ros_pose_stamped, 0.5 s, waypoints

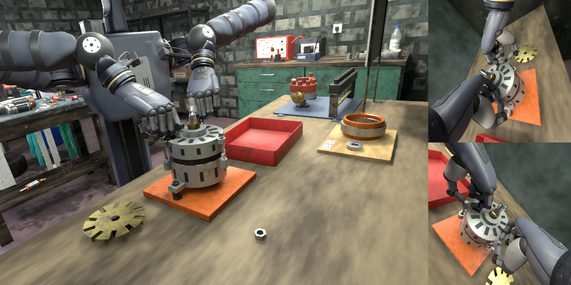R 495 -115 141, 0 0 -100, 82 57 0, 5, tips 18 33 107, 18 62 108, 7 43 73, -10 41 64, -21 39 57. L 462 12 142, 0 0 -100, -75 66 0, 5, tips 18 -33 107, 18 -62 108, 6 -43 73, -10 -40 65, -22 -40 58. Camera 1002 -344 345, -75 55 -37, 62 78 -9
right_pose: {position: {x: 0.4954, y: -0.1146, z: 0.1412}, orientation: {x: -0.463, y: -0.886, z: 0.000, w: 0.002}}
right_gripper: {position: 0.0049}
right_thumb: {thumb_x: 0.0176, thumb_y: 0.0326, thumb_z: 0.1065}
right_index: {index_x: 0.0179, index_y: 0.0619, index_z: 0.1084}
right_middle: {middle_x: 0.0065, middle_y: 0.0430, middle_z: 0.0728}
right_ring: {ring_x: -0.0096, ring_y: 0.0407, ring_z: 0.0635}
right_little: {little_x: -0.0213, little_y: 0.0393, little_z: 0.0571}
left_pose: {position: {x: 0.4620, y: 0.0118, z: 0.1424}, orientation: {x: -0.410, y: 0.912, z: 0.001, w: 0.001}}
left_gripper: {position: 0.0051}
left_thumb: {thumb_x: 0.0179, thumb_y: -0.0326, thumb_z: 0.1068}
left_index: {index_x: 0.0179, index_y: -0.0621, index_z: 0.1077}
left_middle: {middle_x: 0.0063, middle_y: -0.0433, middle_z: 0.0728}
left_ring: {ring_x: -0.0099, ring_y: -0.0403, ring_z: 0.0646}
left_little: {little_x: -0.0217, little_y: -0.0396, little_z: 0.0575}

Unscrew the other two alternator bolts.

right_pose: {position: {x: 0.4944, y: -0.1145, z: 0.1414}, orientation: {x: -0.760, y: -0.650, z: -0.001, w: 0.001}}
right_gripper: {position: 0.0051}
right_thumb: {thumb_x: 0.0175, thumb_y: 0.0327, thumb_z: 0.1066}
right_index: {index_x: 0.0179, index_y: 0.0618, index_z: 0.1074}
right_middle: {middle_x: 0.0065, middle_y: 0.0431, middle_z: 0.0741}
right_ring: {ring_x: -0.0095, ring_y: 0.0402, ring_z: 0.0655}
right_little: {little_x: -0.0213, little_y: 0.0392, little_z: 0.0595}
left_pose: {position: {x: 0.4630, y: 0.0098, z: 0.1423}, orientation: {x: -0.044, y: 0.999, z: 0.002, w: 0.001}}
left_gripper: {position: 0.0050}
left_thumb: {thumb_x: 0.0178, thumb_y: -0.0327, thumb_z: 0.1068}
left_index: {index_x: 0.0173, index_y: -0.0614, index_z: 0.1083}
left_middle: {middle_x: 0.0062, middle_y: -0.0431, middle_z: 0.0741}
left_ring: {ring_x: -0.0099, ring_y: -0.0404, ring_z: 0.0652}
left_little: {little_x: -0.0215, little_y: -0.0395, little_z: 0.0589}
